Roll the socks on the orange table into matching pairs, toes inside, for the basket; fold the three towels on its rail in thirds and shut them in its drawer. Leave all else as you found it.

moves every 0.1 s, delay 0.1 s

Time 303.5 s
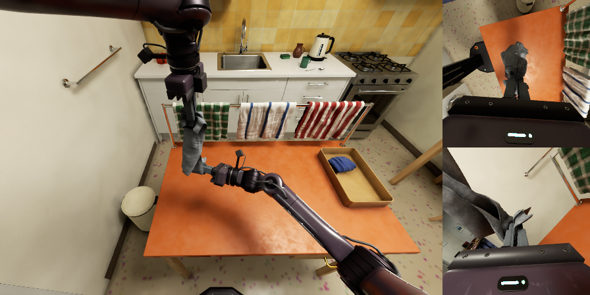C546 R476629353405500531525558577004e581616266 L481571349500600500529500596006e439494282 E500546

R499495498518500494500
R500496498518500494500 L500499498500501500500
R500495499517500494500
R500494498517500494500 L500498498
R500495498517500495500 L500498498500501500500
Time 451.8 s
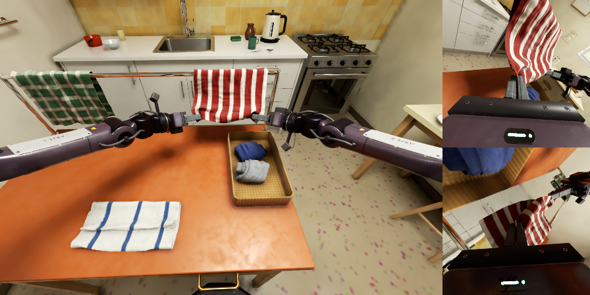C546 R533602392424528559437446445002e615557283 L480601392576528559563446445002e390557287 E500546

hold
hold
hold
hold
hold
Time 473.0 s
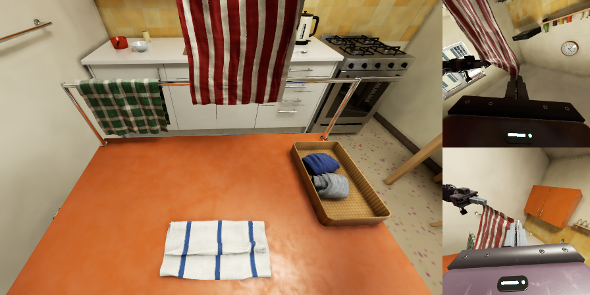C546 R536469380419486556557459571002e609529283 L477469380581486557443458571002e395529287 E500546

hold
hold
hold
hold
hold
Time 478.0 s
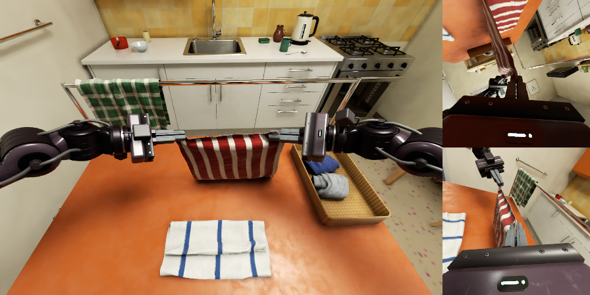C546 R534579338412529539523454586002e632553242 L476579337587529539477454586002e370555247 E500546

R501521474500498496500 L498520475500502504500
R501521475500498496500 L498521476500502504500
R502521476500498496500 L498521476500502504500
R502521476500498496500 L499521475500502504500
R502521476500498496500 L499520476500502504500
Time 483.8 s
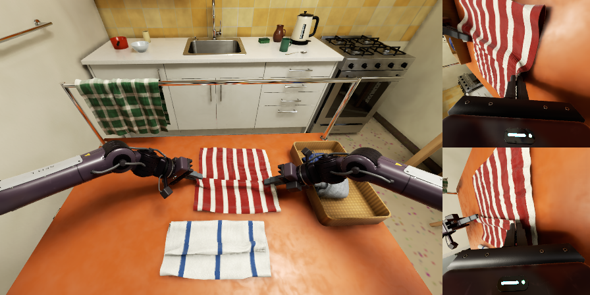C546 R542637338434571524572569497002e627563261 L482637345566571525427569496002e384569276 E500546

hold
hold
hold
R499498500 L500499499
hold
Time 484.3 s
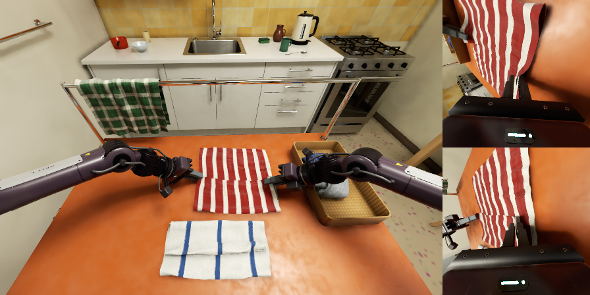C546 R542637338434571524573569497006e627563260 L481637345565572525427568495006e384569276 E500546

R499499499500500500506 L500499499500500500506
hold
R500498499500500500512 L500498499500500500512
L500497499
R500497500500500500505 L499497499500500500511
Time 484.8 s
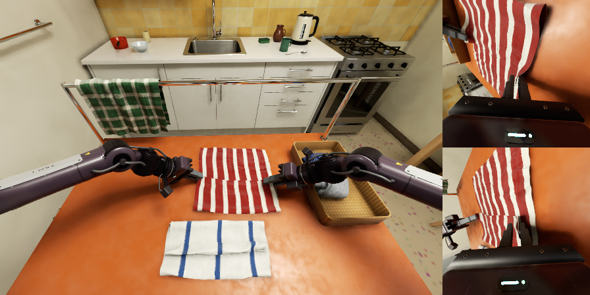C546 R542636338434571524573569496018e627563261 L481637345565572525427568495015e384569276 E500546

R502496499 L497496498
R505494497 L493494497
R509492495 L488492496
R513490495500500500503 L483490495500500500503
R513489495 L484489495
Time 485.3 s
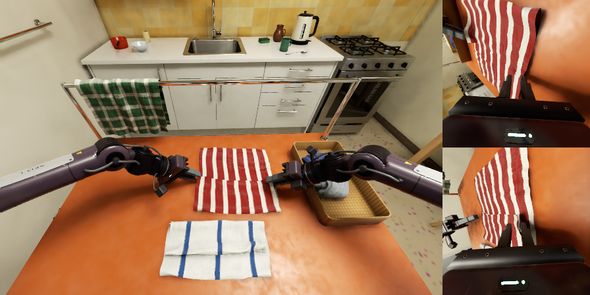C546 R545633337434571524573569496022e628561258 L478634344565572525427568495022e382568274 E500546

R510489496 L487489496
R506492497 L492492498
R502496499 L497496499
hold
hold
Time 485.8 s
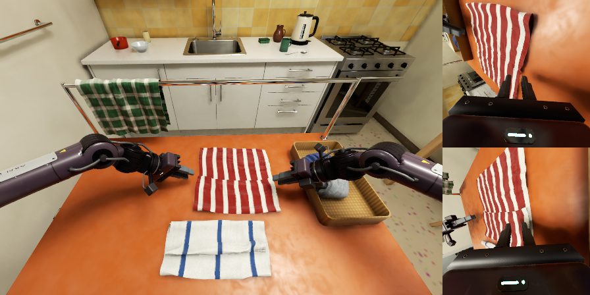C546 R549630337434571524573569496022e629559255 L473630343565572525427568495022e379565270 E500546

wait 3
R499500499
hold
hold
R500498499501499499500 L500499499501501500500
R500495500503494495500 L500496499503506503500
R500492501505489492503 L499492499505511507503
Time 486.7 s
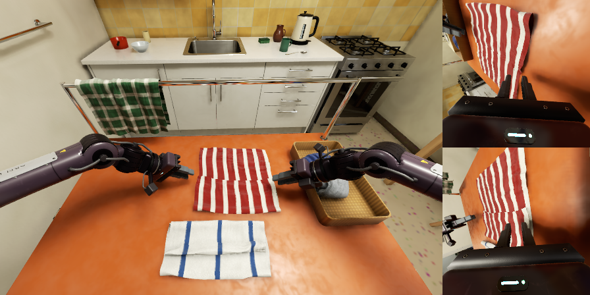C546 R549630337434571524573568497022e629559255 L473630343565572525427568496022e379565270 E500546

R499490504505488491500 L500490502505513509500
R499489507505488490500 L500490504505513509500
R498489510505487490500 L501489505505513509500
R497489512505487491500 L501489506505513509500
R497489513505487491500 L502489508505513509500
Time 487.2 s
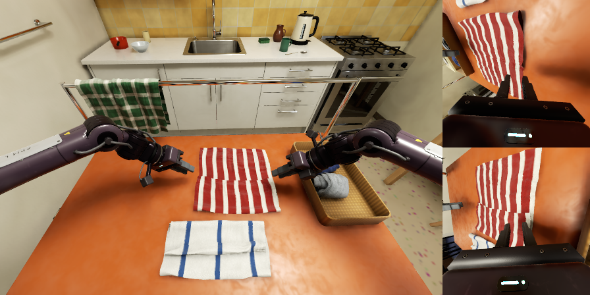C546 R549625340442580517581554521025e626558263 L473625345559579517419555520025e383562277 E500546

R497490514504487491500 L502489509505513509500
R497490515504487491503 L502490510505513509503e517485523
R497491516504487491500 L502491511504513509500e519486521
R497492516504486491500 L503492510504514509500e521489523
R497494515504486492505 L503494510504514509505e522489520
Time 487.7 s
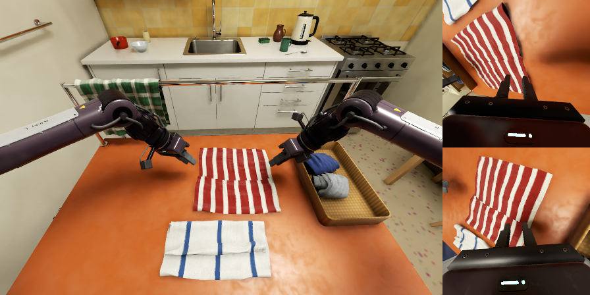C546 R547620349453588511581538545025e619555277 L474620350548587511419538545025e391556287 E500546

R497496515504486492500 L503496511504514508500e522487519
R497498513504486491500e479485523 L503497510504514508500
R497499513504486492500e477478521 L503499510503515508500
R497500512503485492500e477480520 L503500510503515508500e527488517
R498501512503485492500e475483519 L504501511504515508500e526484515
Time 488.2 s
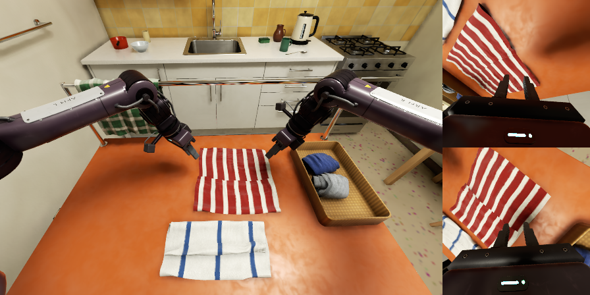C546 R546618357465593506570522568030e609547289 L476618356536593505431523568030e402549297 E500546

R498503512503485492503e474484518 L505503511504515508503e528484514
R498504512503484492500e473487517 L505504512503515507500e531488514
R497505512503484493500 L506505512502516507500e533489513
R497506512503485493500 L506506513502516508500e538491513
R497507511502485493500 L506507514503515508500e539496512
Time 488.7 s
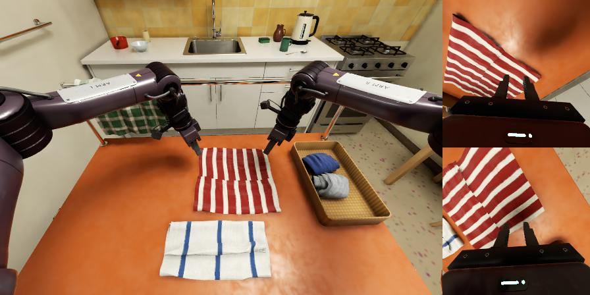C546 R545620364478597502548509587033e596540298 L479620363523597502452510587033e417541304 E500546

R497509512502484492500 L507509514502515507500e540499510
R496510512502484492500 L507510513502516507500
R496511511501484493500 L508511514502516507500
R497512511501484493503 L508512515501516507503
R497513512501484493500 L508514515500516507500
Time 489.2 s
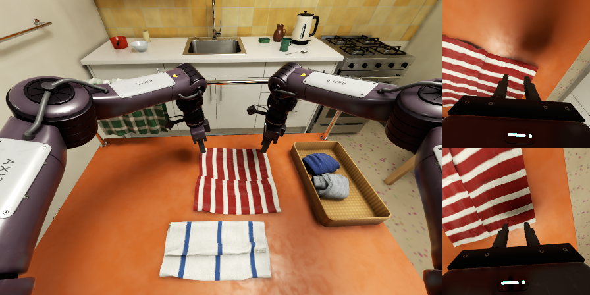C546 R543626372491600500520502598033e580539305 L483626372510600500480502598033e438540309 E500546

R497513511501485493500 L508513514501515507500
R498507506501491495500 L506506508502509504500
hold
hold
hold
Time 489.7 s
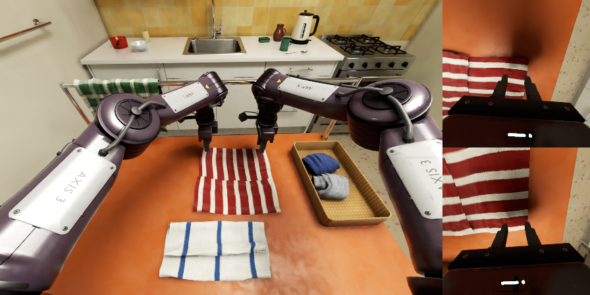C546 R542631376501600500499500600036e567541308 L486631379501600500500500600036e460547308 E500546

L498500496500500500500
hold
R500500498
hold
hold
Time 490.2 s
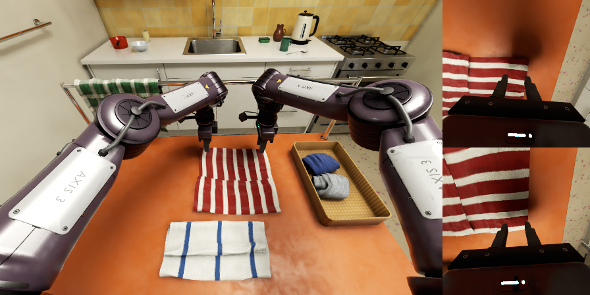C546 R542631377501600500500500600036e567541308 L486631379500600500500500600036e460547308 E500546

hold
hold
L498499496
L497500494
R500499497
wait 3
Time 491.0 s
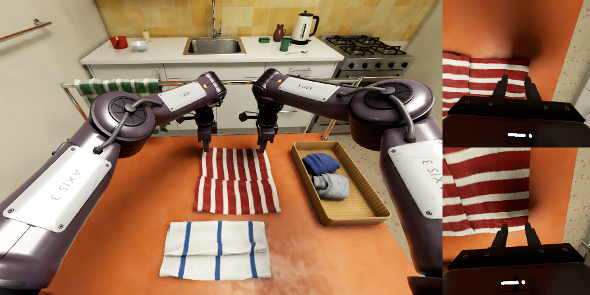C546 R542631376501600500500500600036e568541308 L486631378501600500500500600036e458546308 E500546

R500508500 L498507498
R499517503500500501500 L498516500
R499520504 L499520502
R500517504 L499517501
R500510501500500500500 L499509499
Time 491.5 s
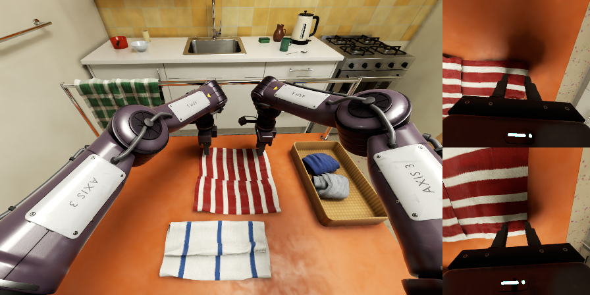C546 R542638379500600500500500600036e565546309 L486638380500600500500500600036e462552307 E500546

hold
hold
hold
hold
R500501498 L498501496
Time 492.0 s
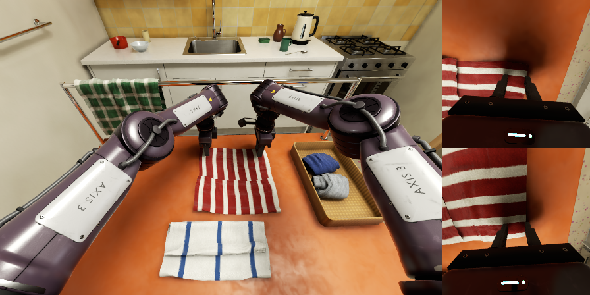C546 R542640379500600500500500600036e563548309 L486640380500600500500500600036e464555307 E500546

R500503497 L499502496
R500503497 L499503496
R500503497 L499503495
R499503497 L498502495
R499502497 L498502496
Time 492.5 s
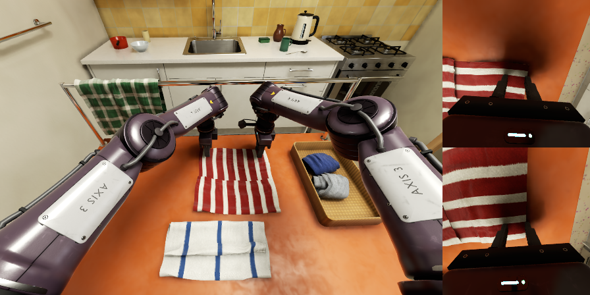C546 R542642379500600500500500600036e563549309 L486641380500600500500500600036e465556307 E500546

R500502498 L498503496
R500503497500500500494 L498503495500500501496
R500504497 L498503496
L499503496500500500494
hold
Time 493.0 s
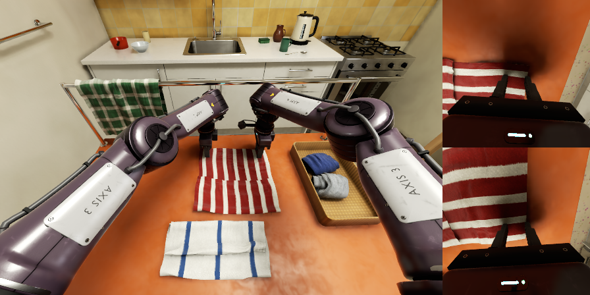C546 R542642380500600500500500600032e562550310 L486642381500600500500500600036e466557307 E500546

hold
hold
R500504497500500500497 L499503496499500500497
hold
R500504497499500500494 L499503496500500500495
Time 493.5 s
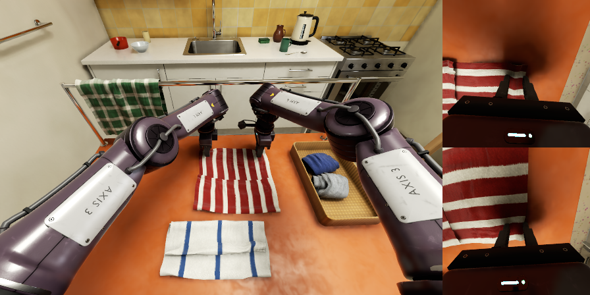C546 R542642380500600501500499600028e562550310 L486642381500600500500500600028e466557307 E500546

R500503497
R500503497500500500497 L499503495500500500496
R500503497500500500500 L499502495
R500503497499500500495 L499502496499500500496
hold
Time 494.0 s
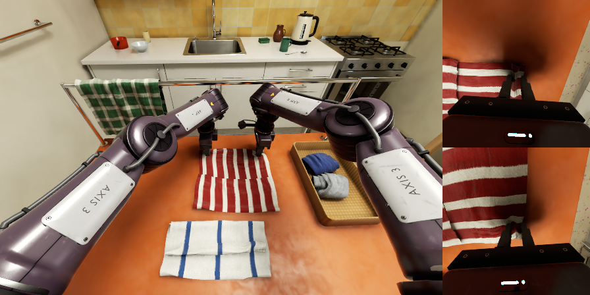C546 R542642380499600500500500600015e562550310 L486642381500600500500500600015e466557307 E500546

R500503497500500500496 L499503496500500500496
hold
R500502496500500500497 L498502495500500500497
L498503495
R500503497499500500497 L499503496499501500497
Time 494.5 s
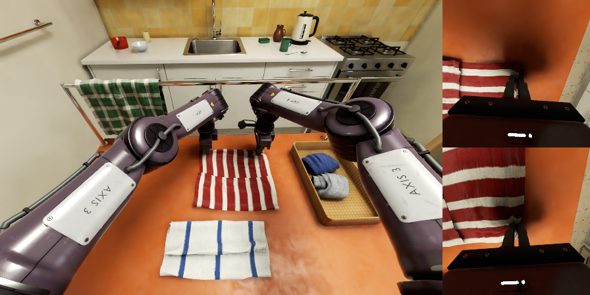C546 R542642380499600500500500600008e562550310 L486642381500600501499499600007e466557307 E500546

hold
L499503496500500500500
hold
hold
hold
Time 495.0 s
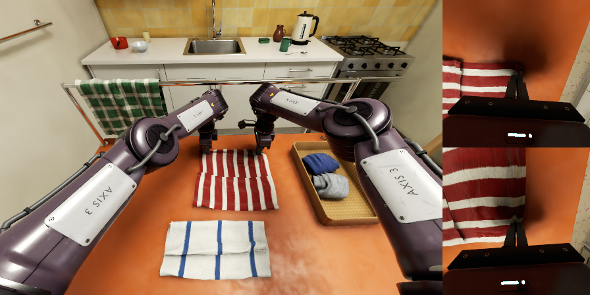C546 R542642380499600500500500600003e562550310 L486642381500600500499500600003e466557307 E500546

hold
hold
L499504496
hold
hold
hold
L499503496
hold
L499504496
hold
hold
hold
L499503496
hold
L499504496
hold
hold
hold
L499503496
hold
L499504496
hold
hold
hold
hold
L499503496
hold
L499504496
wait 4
L499503496
R500504498
L499504496
R500503497
hold
hold
hold
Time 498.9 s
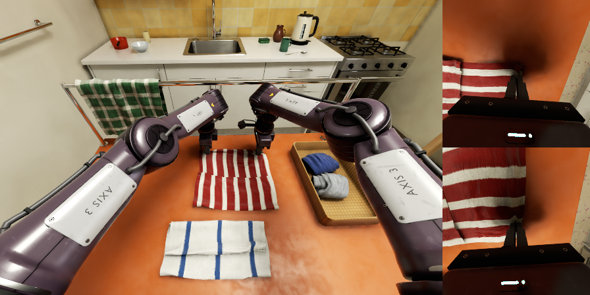C546 R542642380499600500500500600003e562550310 L486642381500600500499500600003e466557307 E500546

hold
L499503496
hold
R501504497 L499504496
hold
hold
R500503497
hold
hold
R500504497
L499503496
hold
R501503497 L499504496
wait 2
R500498497500500499500 L498499495
R500493495 L499493494e493491502
R500487494 L499487493e488483504
R501483492 L498483491e487482503
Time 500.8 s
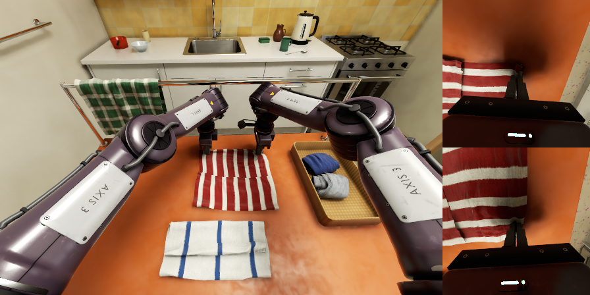C546 R542641379500600500500500600003e563549309 L486641380500600500500500600003e465555307 E500546

R501481491502500499500 L497482489501500499500
R499480491503500500500 L498482489502500499500
R500478490503500500500 L498480489503500500500
R500478488503500500500 L499479488
R500479486503500500500 L499480487502500500500
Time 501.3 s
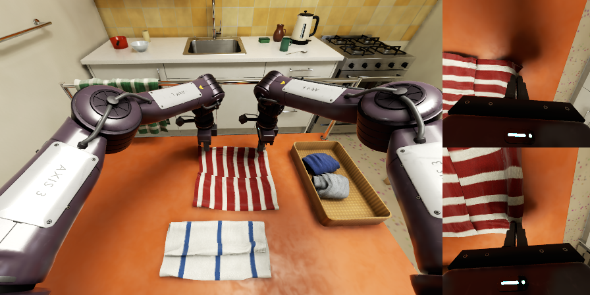C546 R542631375500600504499496600003e573541307 L486631376500600503500497600003e451543309 E500546

R500481485502500500500 L499482485503500500500
R499483482503500500500 L499484481504500500500
R499485477504500500500 L499486478504500500500
R500487472504500500500 L499488474504500500500
R500488469504500500500e523491486 L500489471504500500500
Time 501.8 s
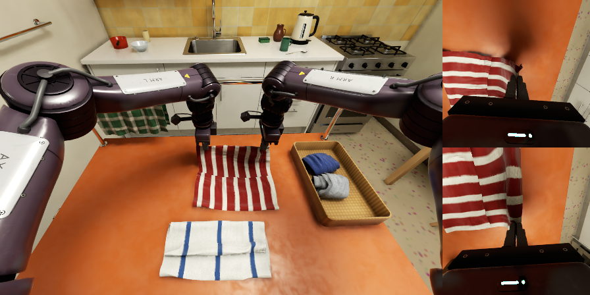C546 R542621366500599510499490599002e586534301 L486622368500600510500490600003e437534307 E500546

R500491469505500500500e519486485 L500491470504500500500
R500494469504500500500e516487486 L499494470505500500500
R499499470504500500500 L499500471504500500500
R499504470504500500500 L500504472504500500500
R500509471504500500500 L500508472504500500500e489501497
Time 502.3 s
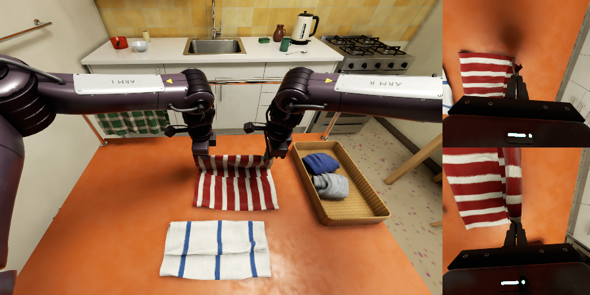C546 R542617350500598519500481598002e598528293 L486618353500598518500482598002e424530304 E500546

R500511472504500500500 L500511472504500500500e490500497
R500513475504500500500 L499512476504500500500
R500514478504500500500 L499513480504500500500
R500515482 L499515484
R500517486499500500500 L500516486499500500500
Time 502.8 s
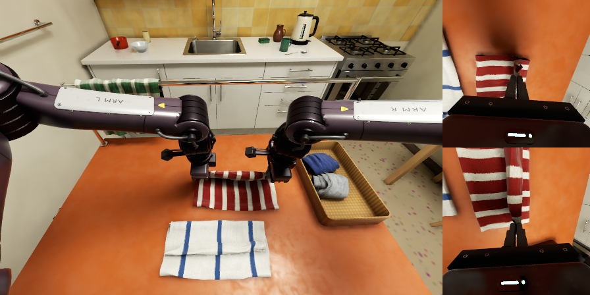C546 R542623337500596527500473596002e605532289 L486624339500596526500474596002e420531303 E500546

R500519488497500500500 L500518488497500500500
R500520488497500500500 L499519489
R499519490498500500500 L499518490498500500500
R499517491498500500500 L500516491498500500500
R500514493498500500500 L500513493498500500500e501513503
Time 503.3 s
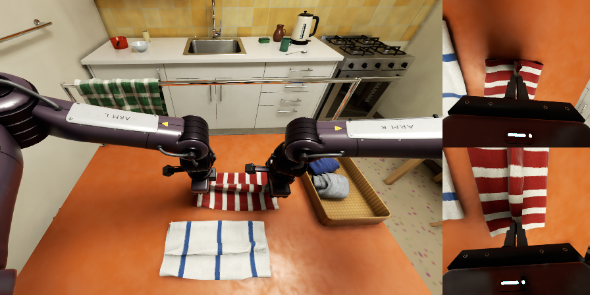C546 R542634330500597523500477597002e605537290 L486634333500597523500477597002e420537304 E500546

R500510495498500500500 L499509495498500500500
R499505497 L499505498
L499501499
hold
hold
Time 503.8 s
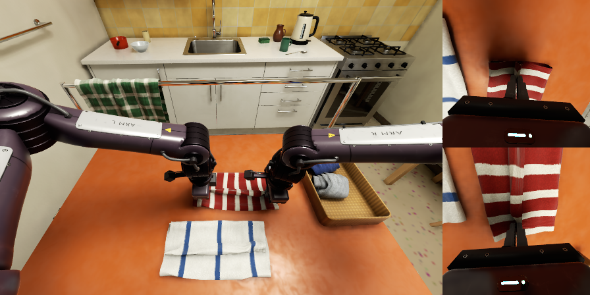C546 R542639328500598521500479598002e605539291 L486639331500598521500479598002e420540305 E500546

hold
hold
L500500500
R499499501 L500500502
hold
L500500500
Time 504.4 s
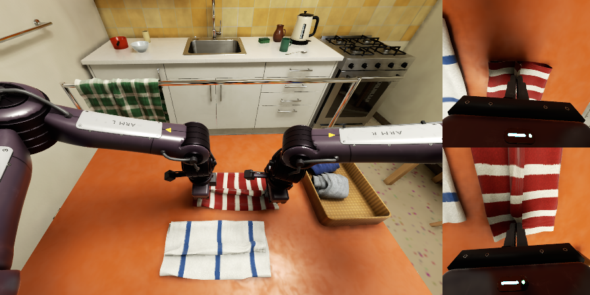C546 R542639329500598521500479598002e605539292 L486639332500598521500479598002e420540305 E500546

hold
hold
R500498498498500500505 L500498498498500499505
R500497498496500500507 L500497498495500499507
R499498500495500500500 L500498499494500500500
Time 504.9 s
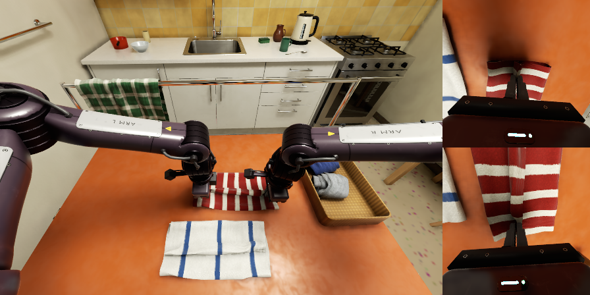C546 R542638328500598519500481598002e605539292 L486638332500598518500482598002e420540305 E500546

R500500501494500500506 L500500500494500500506
R500501500494500500500 L500500501494500500500
R499500500495500499503 L500500500495500500503
R499500500495500499500 L500500499495500500500
R499500498494500500500 L499501498494500500500
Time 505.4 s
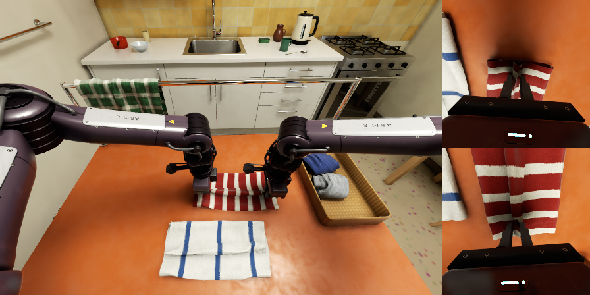C546 R542639329500600508500492600015e602539293 L486639332500600507500493600015e421541306 E500546

R500501496494500500500 L499501496494500500500
R500501494493500500500 L499501494494500500500
R500501491493500500500 L500501492493500500500
R500501490494500500500 L500500490494500500500
R500500490 L499500490
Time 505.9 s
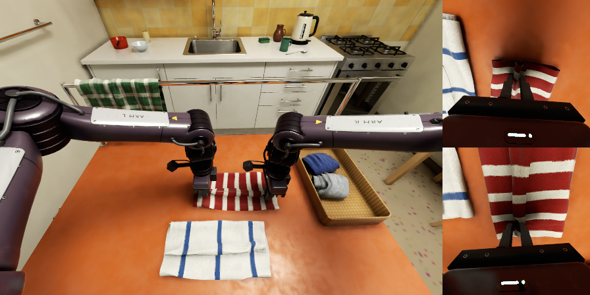C546 R542639326500600495500505600015e600540295 L486639330500600495500505600015e423542306 E500546

R499499490499500500500 L499500490499500500500
R499499490 L499499490
R500500490 L500499490
R500500489 L500499489
R500500489 L500500488
